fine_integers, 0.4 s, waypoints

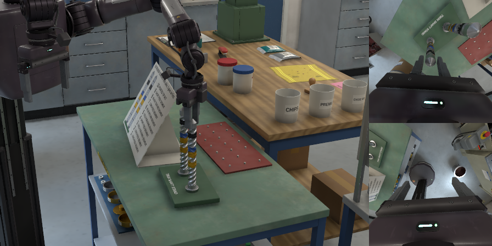R 396 -200 467, 0 0 -100, 0 -100 0, 110. L 540 230 263, 0 0 -100, -8 100 0, 34. Base. Camera 1398 -1026 924, -53 75 -40, 82 58 0
39620,-20019,46735,31410,3,-25,11000,53977,22972,26288,-1264,31380,22,3443,0,0,0

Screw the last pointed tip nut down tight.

39598,-20029,46738,31412,2,-11,11000,53934,23014,26245,-1254,31391,19,43,7,-3,-1
